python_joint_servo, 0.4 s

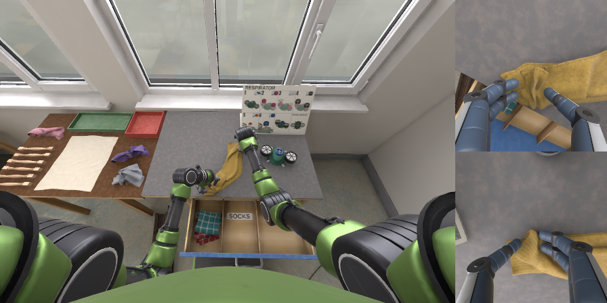R joints -16 21 74 -14 -54 -161, 657 -82 786, 5 -2 -100, -100 -1 -5, 29, tips 0 -24 146, 12 21 147, -12 22 147. L joints -11 -14 116 33 -73 128, 405 95 788, 3 -5 -100, 49 -87 6, 40, tips 0 29 145, 12 -28 146, -12 -28 147. Torso joints 609. Base. Head 0 57. Camera 103 1 1601, 54 0 -84, 0 -100 0
right.servo_j([-0.280, 0.363, 1.297, -0.243, -0.946, -2.806])
right.gripper.move(0.029)
right.move_thumb(0.000, -0.024, 0.146)
right.move_index(0.012, 0.021, 0.147)
right.move_middle(-0.012, 0.022, 0.147)
left.servo_j([-0.185, -0.253, 2.018, 0.582, -1.269, 2.238])
left.gripper.move(0.040)
left.move_thumb(0.000, 0.029, 0.145)
left.move_index(0.012, -0.028, 0.146)
left.move_middle(-0.012, -0.028, 0.147)
torso.move(0.609)
base.move(0.000, 0.000, 0.000)
head.move(0.002, 0.999)

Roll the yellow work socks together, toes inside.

right.servo_j([-0.283, 0.385, 1.266, -0.247, -0.936, -2.799])
right.gripper.move(0.030)
right.move_thumb(0.000, -0.024, 0.145)
right.move_index(0.012, 0.022, 0.147)
right.move_middle(-0.012, 0.023, 0.147)
left.servo_j([-0.163, -0.266, 2.029, 0.591, -1.280, 2.217])
left.move_thumb(0.000, 0.029, 0.146)
left.move_middle(-0.012, -0.028, 0.146)
